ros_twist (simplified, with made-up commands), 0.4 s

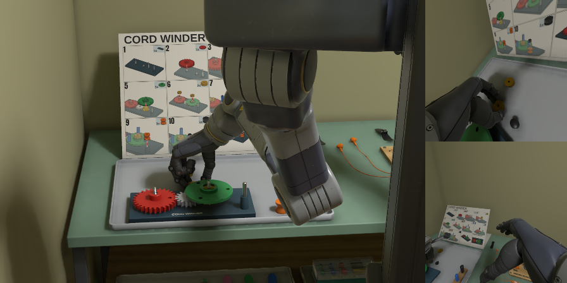R 567 -13 1089, 16 68 -72, 92 15 35, 96, tips 15 -12 123, 21 106 124, 4 106 125, -13 107 122, -28 104 102. L 550 399 819, 1 4 -100, -26 -97 -4, 20, tips 15 -28 124, 24 -63 125, 6 -64 125, -9 -40 61, -21 -40 55. Base. Camera -781 150 1499, 91 14 -40, 15 -99 -1

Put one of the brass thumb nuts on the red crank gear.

right_twist: {linear: {x: 0.001, y: 0.000, z: 0.000}, angular: {x: 0.00, y: 0.00, z: 0.00}}
right_gripper: {position: 0.096}
right_thumb: {thumb_x: 0.000, thumb_y: 0.000, thumb_z: 0.000}
right_index: {index_x: 0.000, index_y: 0.000, index_z: 0.000}
right_middle: {middle_x: 0.000, middle_y: 0.000, middle_z: 0.000}
right_ring: {ring_x: 0.000, ring_y: 0.000, ring_z: 0.000}
right_little: {little_x: 0.000, little_y: 0.000, little_z: 0.000}
left_twist: {linear: {x: -0.011, y: 0.006, z: 0.058}, angular: {x: 0.00, y: 0.00, z: 0.00}}
left_gripper: {position: 0.005}
left_thumb: {thumb_x: 0.000, thumb_y: 0.000, thumb_z: 0.000}
left_index: {index_x: 0.000, index_y: 0.000, index_z: 0.000}
left_middle: {middle_x: 0.000, middle_y: 0.000, middle_z: 0.000}
left_ring: {ring_x: -0.002, ring_y: 0.000, ring_z: -0.008}
left_little: {little_x: -0.002, little_y: 0.000, little_z: -0.005}
cmd_vel: {linear: {x: 0.000, y: 0.000}, angular: {z: 0.000}}
